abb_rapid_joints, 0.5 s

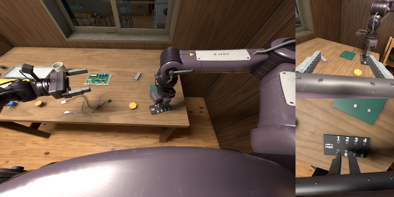R joints 98 34 -100 116 -82 3 -29, 397 -98 56, 0 0 -100, 36 -93 0, 16. L joints -14 61 26 111 -57 45 -133, 453 250 224, 34 -93 -11, -94 -34 -2, 110. Torso joints 647. Camera 125 -3 545, 55 -4 -84, -7 -100 0
T_ROB_R: MoveAbsJ [97.6,33.8,-99.8,116.1,-82.1,3.1,-29.1], vmax, fine, tool0;
T_ROB_R: g_MoveTo 15.5;
T_ROB_L: MoveAbsJ [-14.2,60.6,26.4,111.5,-56.7,45.0,-133.2], vmax, fine, tool0;
T_ROB_L: g_MoveTo 110.0;
Set_torso [646.6];

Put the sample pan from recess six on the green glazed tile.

T_ROB_R: MoveAbsJ [100.4,32.4,-110.1,115.1,-73.0,1.8,-29.6], vmax, fine, tool0;
T_ROB_L: MoveAbsJ [-14.2,60.5,26.6,111.5,-56.7,45.0,-133.1], vmax, fine, tool0;
Set_torso [645.7];
